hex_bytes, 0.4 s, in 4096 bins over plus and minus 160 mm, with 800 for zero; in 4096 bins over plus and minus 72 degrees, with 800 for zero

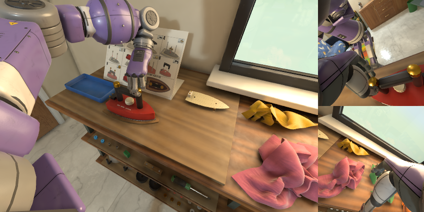R 381 238 49, 0 100 0, 65 0 76, 96, tips 15 -12 123, 21 106 124, 4 106 125, -13 107 122. L -77 308 420, 1 100 0, 21 0 98, 24, tips 15 -27 124, 24 -66 126, 6 -66 125, -10 -40 66. Base. Head 41 43. Camera 456, 0 68 73, 100 0 0

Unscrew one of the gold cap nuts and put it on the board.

8008008008008008000008008008008008008008008008008008008008038057FE8057F7819D2B7FF7F47FC80084280180083D800800800800800800800800800
